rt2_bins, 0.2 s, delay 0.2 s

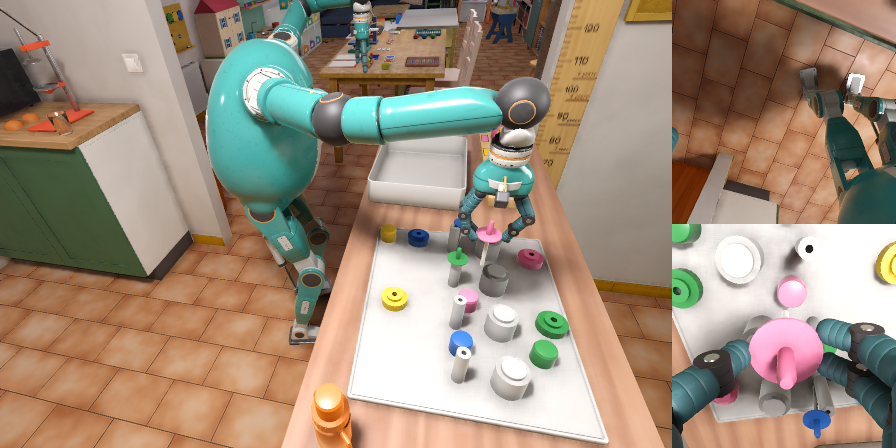R 430 -675 1045, 0 0 -100, -92 39 0, 38, tips 0 -28 145, 12 27 146, -12 27 146. L 328 329 1100, 0 0 -100, 0 -100 0, 126, tips 0 75 145, 12 -74 147, -12 -74 147. Base. Camera 142 -1169 1475, 2 79 -61, 100 -7 -6

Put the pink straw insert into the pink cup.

0 128 128 128 128 128 128 209 128 128 128 128 128 128 128 128 128 128 128 128 128 128 128 0 128 128 128 128 128 128 128 128 128 142 151 145
